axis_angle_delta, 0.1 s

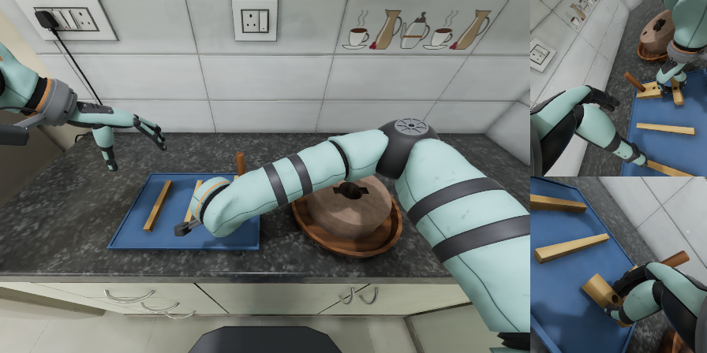R 417 98 54, 0 0 -100, 99 17 0, 15, tips 13 26 104, 20 54 105, 5 54 105. L 440 250 234, 0 0 -100, -70 71 0, 79, tips 13 7 104, 18 -85 105, 3 -85 105. Base. Head 0 38. Camera 166 3 471, 68 0 -74, 0 -100 0

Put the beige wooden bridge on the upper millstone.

right position: 0.4 -2.6 4.0; rotation: -0.04 0.02 -1.00 1.4; gripper: 0.0; thumb: 0.1 1.1 -0.3; index: -0.1 -0.6 -0.2; middle: 0.0 -0.6 -0.2
left position: 0.0 0.0 0.0; gripper: 7.9; thumb: 0.0 0.0 0.0; middle: 0.0 -0.1 0.0
base: 0.0 0.0 0.0
